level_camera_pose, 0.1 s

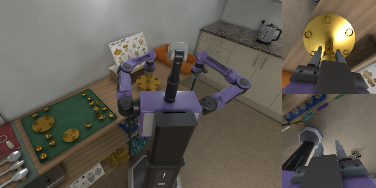R 473 804 1102, 0 100 0, 88 0 47, 42. L 105 886 1243, 0 100 0, -96 0 27, 46. Base. Camera 1832, 3 67 74, 100 -4 0
R618701526500600500588500547042 L526722561500600500404500527046 B500500500

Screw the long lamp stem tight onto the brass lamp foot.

L526721561500600500406500467046
